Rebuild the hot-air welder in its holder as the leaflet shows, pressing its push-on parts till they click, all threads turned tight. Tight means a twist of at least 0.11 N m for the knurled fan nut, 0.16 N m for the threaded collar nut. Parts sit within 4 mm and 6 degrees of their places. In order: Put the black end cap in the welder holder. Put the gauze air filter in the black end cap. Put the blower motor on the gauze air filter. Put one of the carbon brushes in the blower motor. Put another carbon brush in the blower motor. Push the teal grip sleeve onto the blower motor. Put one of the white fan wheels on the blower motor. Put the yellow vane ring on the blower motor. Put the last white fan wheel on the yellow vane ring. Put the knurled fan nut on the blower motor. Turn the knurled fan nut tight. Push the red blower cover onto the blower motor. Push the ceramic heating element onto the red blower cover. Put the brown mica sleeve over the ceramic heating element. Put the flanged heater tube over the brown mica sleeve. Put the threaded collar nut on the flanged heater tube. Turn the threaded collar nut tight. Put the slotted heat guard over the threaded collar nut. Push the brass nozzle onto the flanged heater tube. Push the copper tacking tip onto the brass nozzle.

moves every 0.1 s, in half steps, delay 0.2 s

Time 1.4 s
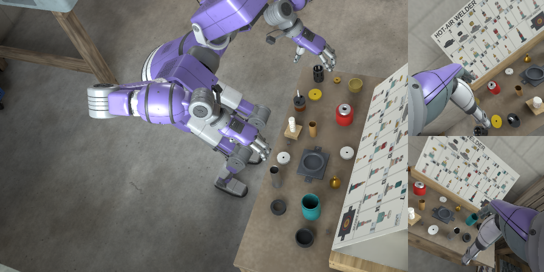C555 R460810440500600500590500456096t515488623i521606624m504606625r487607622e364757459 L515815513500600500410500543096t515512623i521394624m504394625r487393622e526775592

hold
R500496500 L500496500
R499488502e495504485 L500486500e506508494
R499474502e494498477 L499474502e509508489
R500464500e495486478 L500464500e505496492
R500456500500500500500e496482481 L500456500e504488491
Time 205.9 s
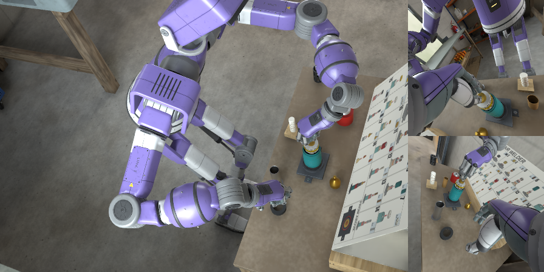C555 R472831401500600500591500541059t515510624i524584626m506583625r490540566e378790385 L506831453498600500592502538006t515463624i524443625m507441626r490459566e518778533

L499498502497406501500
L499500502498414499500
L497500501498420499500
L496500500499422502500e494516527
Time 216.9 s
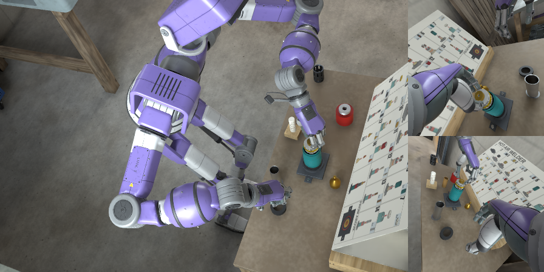C555 R472831401500600500591500541059t515510624i524584626m506583625r490540566e378790385 L506835453502600498453503588027t515475624i524432626m506432625r490459566e515790549

Lt500496500i500507500m500505500
Lt500499500i500501499m500505500
Lt500501500m500506500
Lt501491498i499507498m500503498
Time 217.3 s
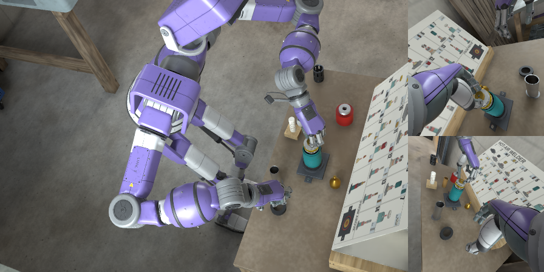C555 R472831401500600500591500541059t515510624i524584626m506583625r490540566e378790385 L506835453502600498453503588018t515471625i524438627m506438626r490459566e515790549

Lr500500498
Lr500500497
Lm500503499
Lt501495499i499504499r500500498
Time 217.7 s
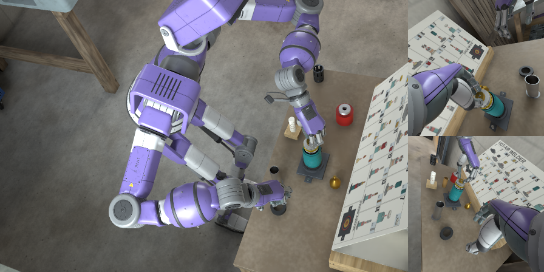C555 R472831401500600500591500541059t515510624i524584626m506583625r490540566e378790385 L506834453502600498453503588013t515468624i524441625m506440625r490459565e515790549

Lt500495499i499504499m500504499r500500498
Lt501494498
L499506502t501493497i499504498m500505498
L499508502t501492497i499505498r500499499
L499514502t501490497
L499518502i499506498m499506497r500499498
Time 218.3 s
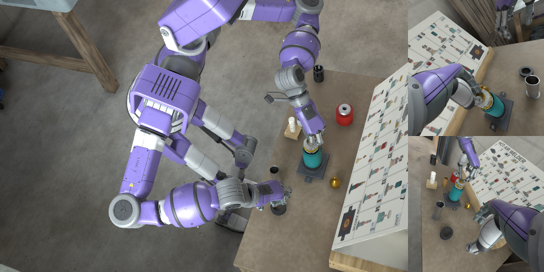C555 R472831401500600500591500541059t515510624i524584626m506583625r490540566e378790385 L506834453502600497453503588008t515465623i523443625m506440625r490459561e515790549

L499524502t501488496
L499528502
L500530504t502486495i499508497m500508496
hold
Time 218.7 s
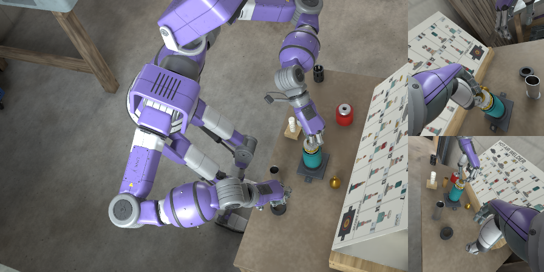C555 R472831401500600500591500541059t515510624i524584626m506583625r490540566e378790385 L506834453502600497453504588008t515465623i523443625m506440625r490458560e515790549

Lt502484494i499509497m500509496r500500499
hold
Lt502482494i498510497r500500498
Lt502481493i498510496m499510495
L498530503503502502500t502479492r500499499
L500530504503510502500
L500530504503522502500t503477491i498512496m500511495r500499499
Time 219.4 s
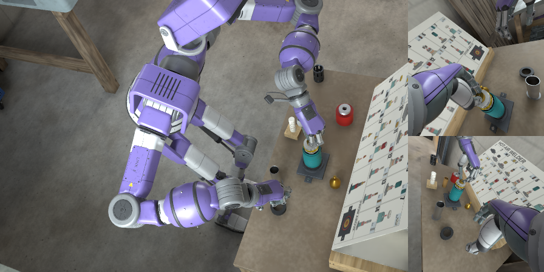C555 R472831401500600500591500541059t515510624i524584626m506583625r490540566e378790385 L506834453502600496453504588008t515465623i523443625m506441625r490458557e515790549

L500530504502534501500
L500530504502544501500
L500530504504546500500
L500530504504544500500
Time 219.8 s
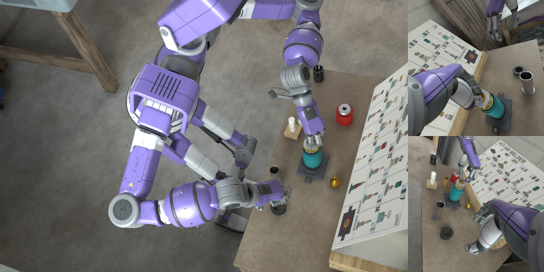C555 R472831401500600500591500541059t515510624i524584626m506583625r490540566e378790385 L506834452501600496475505597008t517465623i523443625m506441625r490457556e516787552

L500530504503536502500
L500530507503526502500e502492501
L500530507503514499500
hold
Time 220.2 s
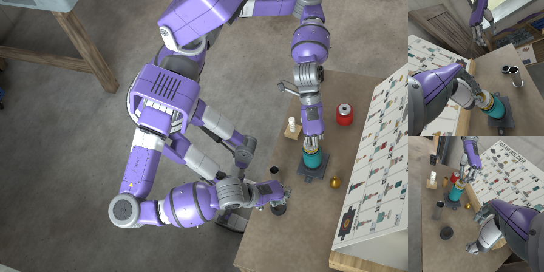C555 R472831401500600500591500541059t515510624i524584626m506583625r490540566e378790385 L506834452500600496501504600008t518465623i523443625m506441625r490457556e517783552

hold
hold
L498530506504520500500
L498532506504540500500
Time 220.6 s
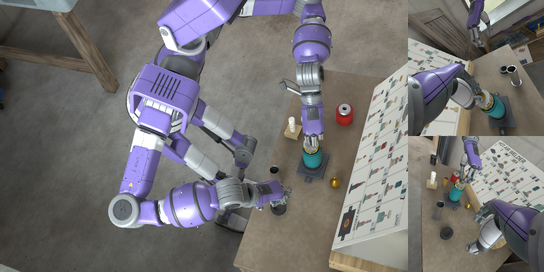C555 R472831401500600500591500541059t515510624i524584626m506583625r490540566e378790385 L506834452500600495502505600008t518465623i523443625m506441625r490457556e517783552

L501532506504548500500
L500532507504544500500
L500532507504528500500
L500532507503512499500
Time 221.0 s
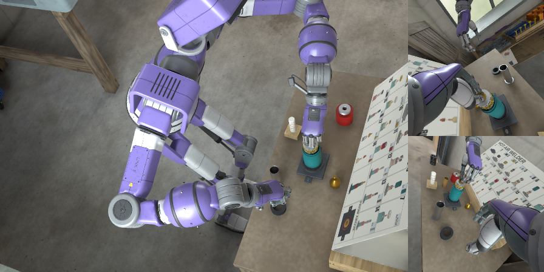C555 R472831401500600500591500541059t515510624i524584626m506583625r490540566e378790385 L506834452499600496532505595008t521465623i523443625m506442624r490457556e518781550

hold
hold
L498532506504486500500
L498530506504468500500
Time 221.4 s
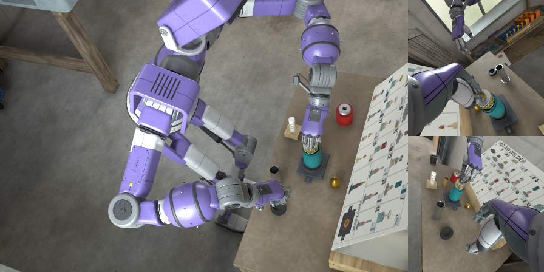C555 R472831401500600500591500541059t515510624i524584626m506583625r490540566e378790385 L506834452499600495536505593008t521465623i523443625m506442624r490457556e518781549

L499520509504456500500
L500508507504454500500
L501506506503468499500
hold
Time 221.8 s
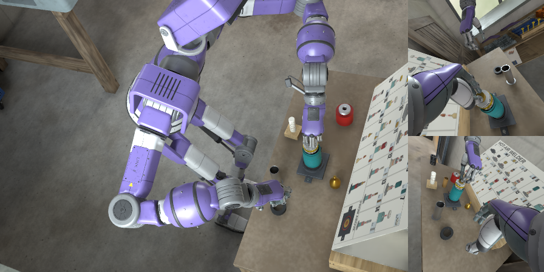C555 R472831401500600500591500541059t515510624i524584626m506583625r490540566e378790385 L506834453499600497508503600007t516465623i524444625m506441625r490457556e517781552

L501506503
hold
hold
L501496503t502480491i498509495m500509495
L501488503t501492497i499500498m500501498r500502504
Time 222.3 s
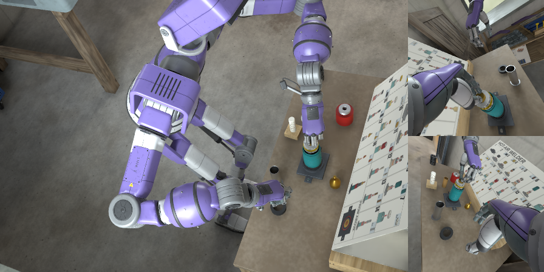C555 R472831401500600500591500541059t515510624i524584626m506583625r490540566e378790385 L506834453499600497503503600007t516465623i524444625m506441625r490457556e517781552

L500488500t500506500i501490500m500492500r500501505
Lt499512501i501487501m500490501r500503507
Lt499514502i500488501m500490501r500501507
L500500500t499508502m500495501
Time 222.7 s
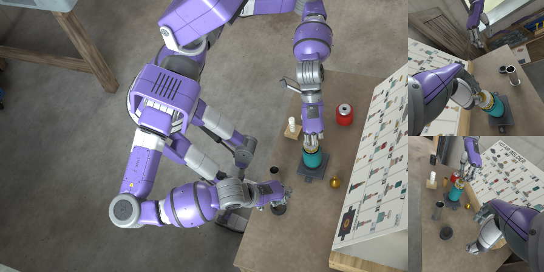C555 R472831401500600500591500541059t515510624i524584626m506583625r490540566e378790385 L506832453500600497503503600018t516468623i524436625m506435624r490459561e517780553

Lt500502500i499498500r500500502
hold
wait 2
L500512500e501500498
L500522500e499504497
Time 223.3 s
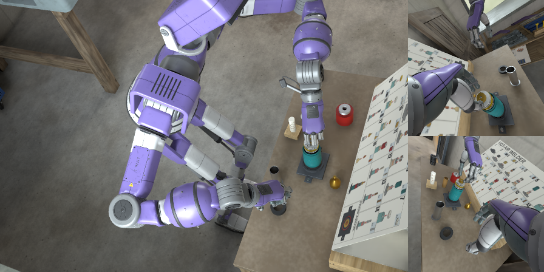C555 R472831401500600500591500541059t515510624i524584626m506583625r490540566e378790385 L506832453500600497503503600031t515476624i523430625m506430625r490460566e517780553

L500518500
L500510500
L500506500
hold
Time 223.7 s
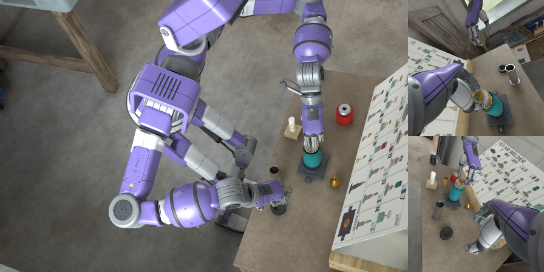C555 R472831401500600500591500541059t515510624i524584626m506583625r490540566e378790385 L506835453499600497503503600031t515476624i523430625m506430625r490460566e517781552

hold
hold
Lt500496500i500505500m500505500
hold
Li500505500m500505500
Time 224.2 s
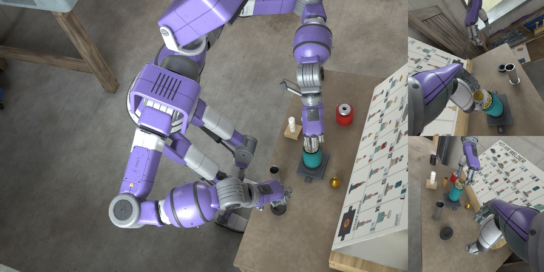C555 R472831401500600500591500541059t515510624i524584626m506583625r490540566e378790385 L506836453500600497503503600030t515475624i523431625m506431625r490460566e517781552

Lt500497501i500505500m500505500
Li500505500m500505500
Lt500502500i501500500m500505500
Lt500496499i500502499m500501499
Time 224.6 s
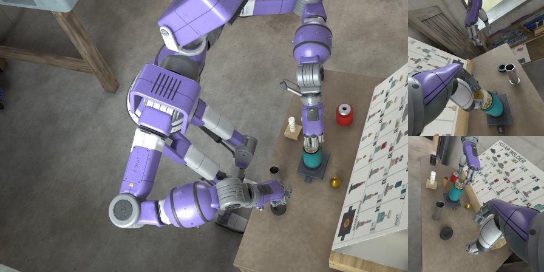C555 R472831401500600500591500541059t515510624i524584626m506583625r490540566e378790385 L506836453500600497503503600021t515473625i524436626m506437626r490460566e517781552

Lt501491498i499503499m500502499r500500499
Lt501487497i499505499m500503498r500500497
Lt501491498i499504499
L500500500500492500500i499506499m500505498r500500497
L500500500500478500500t501492498r500500497
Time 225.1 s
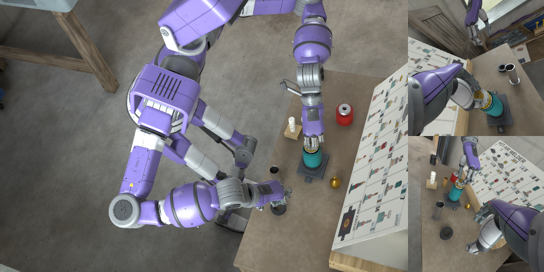C555 R472831401500600500591500541059t515510624i524584626m506583625r490540566e378790385 L506836453500600497503503600019t515471624i524436626m506437626r490460564e517781552

L500500500500476500500t501491498
Lr500500497
Lr500500497
Lt502490497
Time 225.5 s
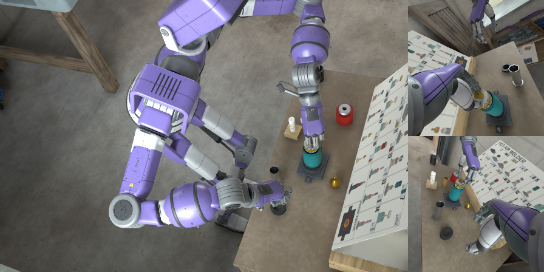C555 R472831401500600500591500541059t515510624i524584626m506583625r490540566e378790385 L506836453500600497490503599019t514471624i524437626m506437625r490460561e517783552

Lr500499498
hold
Li499506498r500499499
Lt502489498m500506498r500499499
hold
Lt501494499i500503499m500503499
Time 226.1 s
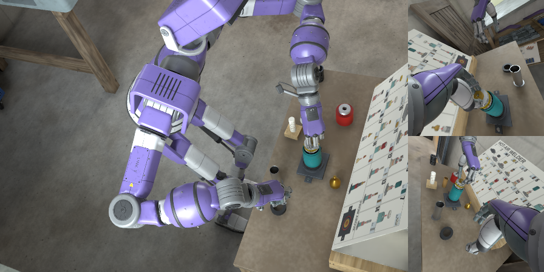C555 R472831401500600500591500541059t515510624i524584626m506583625r490540566e378790385 L506836453500600497490503599019t514472625i523437626m507438625r490458557e517783552

L500500500500498500500t500500499i500500501m500499500r500501501
Lt500501499i500499500
Lt500501500i500498500m500498500
Lt500502500i500498500m500498500
Lt500503500i500497500m500497500
L499494502t500508500i500491500m500491500r500500503
L502480504t501513500i500486499m500486499r500501505
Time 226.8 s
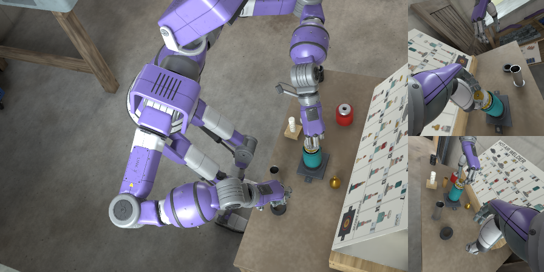C555 R472831401500600500591500541059t515510624i524584626m506583625r490540566e378790385 L506836453500600497489503599024t514474624i524434626m507435626r490459557e517783552

L512480515500494500500t501516500i500483499m500483499r500501506
L526492533500488500500t501518500i500483500m500482500r500500505
L541510555500478500500t500518500i500483500m500482500
L555526573501464498500t500515500i500486500m500485500r500500502
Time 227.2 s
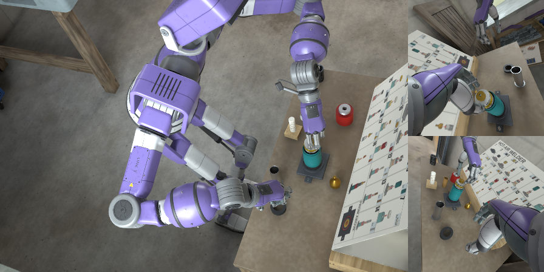C555 R472831401500600500591500541059t515510624i524584626m506583625r490540566e378790385 L508833455500600497486503599055t515488624i524418625m507419625r490460563e517781556

L560538581503456499500t500508500e476510570
L562544581502450501500e473512564
L564548582502448501500e471516560
L563548583502450501500e471516553
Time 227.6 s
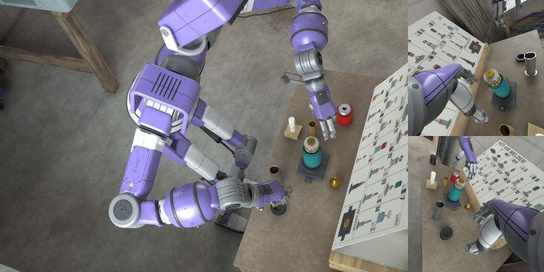C555 R472831401500600500591500541059t515510624i524584626m506583625r490540566e378790385 L520839471501600498460502592088t515505624i524402626m507402625r490460566e512784571

L557542575501456498500e475512543
L549538565501466498500
L538528548501478498500
L524518532500486500500
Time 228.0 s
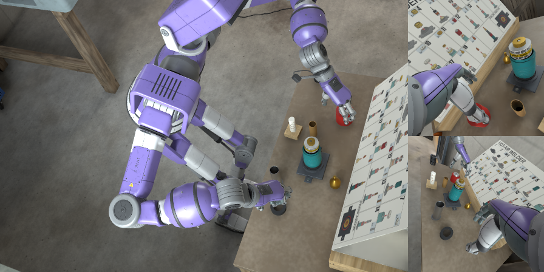C555 R472831401500600500591500541059t515510624i524584626m506583625r490540566e378790385 L533849488501600499431501572089t515505624i524402626m507401625r490460566e506787581

L516512520500492500500
L510506511
L504502505
hold
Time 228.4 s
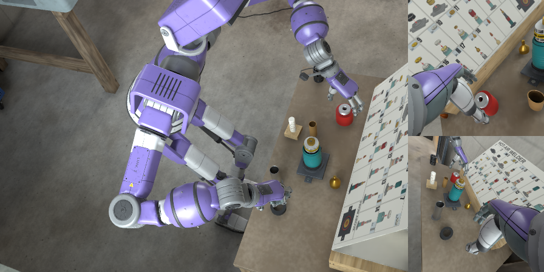C555 R472831401500600500591500541059t515510624i524584626m506583625r490540566e378790385 L538852494501600499424501565089t515505624i524402625m507401625r490460566e504787583

hold
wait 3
L500516500t500495500i500505500m500505500
L500534500
L500546500m500505500
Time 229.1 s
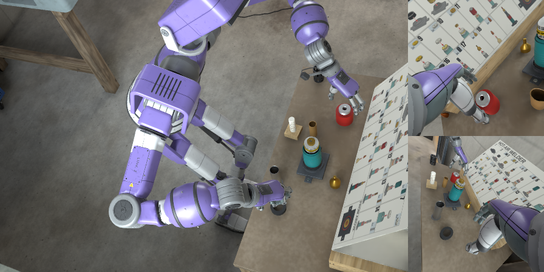C555 R472831401500600500591500541059t515510624i524584626m506583625r490540566e378790385 L538853495501600499424502565088t515505624i524402626m507401625r490460566e504788583

L500546500t500496500i500504500m500505500
L500536500t500495500i500504500m500505500
L500522500i500504500m500505500
Lt500496500i500504500m500505500
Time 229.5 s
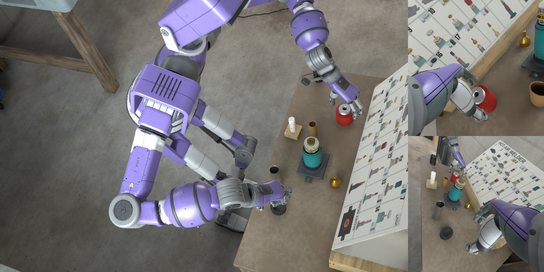C555 R472831401500600500591500541059t515510624i524584626m506583625r490540566e378790385 L538862495501600499424501566076t515499624i524408626m507408625r490460566e503792582

Lt500496500i500504500m500505500
Lt500496500i500504500m500505500
Lt500496500i500505500m500505500
Lt500496500i500505500m500505500
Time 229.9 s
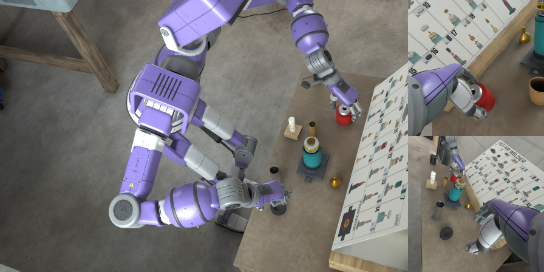C555 R472831401500600500591500541059t515510624i524584626m506583625r490540566e378790385 L538864495501600499424501566065t515494624i524414626m507414625r490460566e503793582

Lt500496500i500505500m500505500
Lt500496500i500505500m500505500
Lt500501500i500505500m500499500
Lt500495500i500502500m500502500
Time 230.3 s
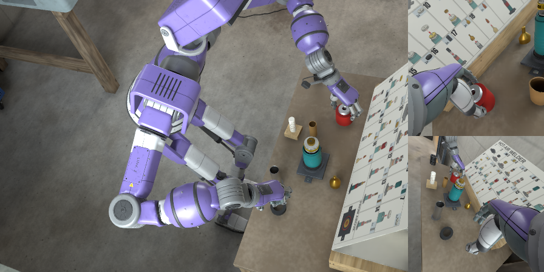C555 R472831401500600500591500541059t515510624i524584626m506583625r490540566e378790385 L538864495501600499424501565056t515490625i524420626m507420625r490460566e503793582

Lt501484498i499505499m500506498r500499498
Lt502474496i499510498m499512497r500500497
Lt502473495i499512498m499512497
Lt501473495i499515498m500515497r500500497
Lr500500497
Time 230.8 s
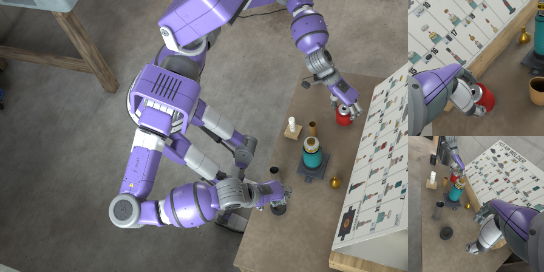C555 R472831401500600500591500541059t515510624i524584626m506583625r490540566e378790385 L538864495501600499424501565053t516488624i524420625m506420625r490460563e503793582

L500498500
L500484500r500500497
L499464497e507478504
L494436491
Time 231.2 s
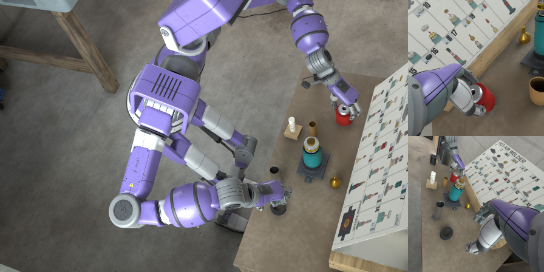C555 R472831401500600500591500541059t515510624i524584626m506583625r490540566e378790385 L538863495501600499424501565052t515488624i525421625m506421625r490460560e503792582

L486416481r500499498
L473406464
L463406450
L454410435t502472495r499499499e535478449
